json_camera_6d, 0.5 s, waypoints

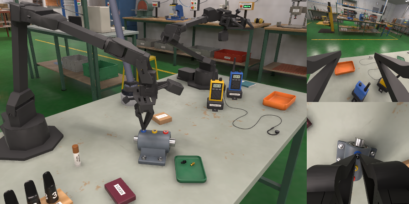R -27 72 745, 1 92 39, -13 -39 91, 6. L 428 -342 1132, 43 57 -70, -88 11 -46, 66. Camera 1250, 0 -92 -39
{"right": {"position": [-0.027, 0.072, 0.745], "rotation": [-0.992, 0.058, -0.115, -0.129, -0.386, 0.914], "gripper": 0.006}, "left": {"position": [0.428, -0.342, 1.132], "rotation": [0.186, -0.816, -0.547, -0.882, 0.107, -0.460], "gripper": 0.066}}

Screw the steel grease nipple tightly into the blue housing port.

{"right": {"position": [-0.029, 0.073, 0.741], "rotation": [-0.601, -0.308, 0.737, 0.799, -0.237, 0.553], "gripper": 0.000}, "left": {"position": [0.428, -0.341, 1.132], "rotation": [0.186, -0.817, -0.545, -0.882, 0.105, -0.459], "gripper": 0.066}}
